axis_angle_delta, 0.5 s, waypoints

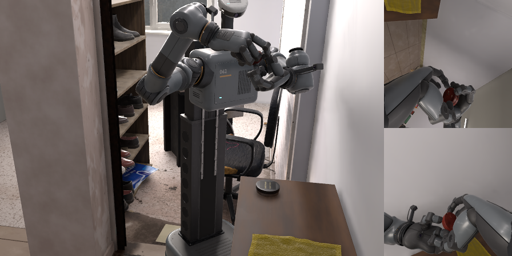R 638 -318 1401, 18 65 -74, 94 11 32, 19, tips 16 22 108, 26 69 109, 6 45 64, -14 43 56. L 633 -323 1407, -16 -66 74, -36 73 58, 18, tips 16 -23 109, 26 -70 110, 6 -45 63, -14 -43 57. Camera 1451 -1014 1631, -80 48 -37, 51 86 1

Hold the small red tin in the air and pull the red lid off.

right position: -0.3 -0.5 0.7; rotation: 0.26 -0.96 0.09 0.5; gripper: 0.4; thumb: 0.3 2.3 -1.0; index: -0.2 -2.1 -1.2; middle: 0.0 0.0 0.0; ring: 0.0 0.0 0.0
left position: 0.3 0.3 -0.5; rotation: 0.37 0.93 0.04 0.4; gripper: 0.3; thumb: 0.7 -2.4 -1.2; index: -0.2 2.2 -1.2; middle: 0.0 0.0 0.0; ring: 0.0 0.0 0.0
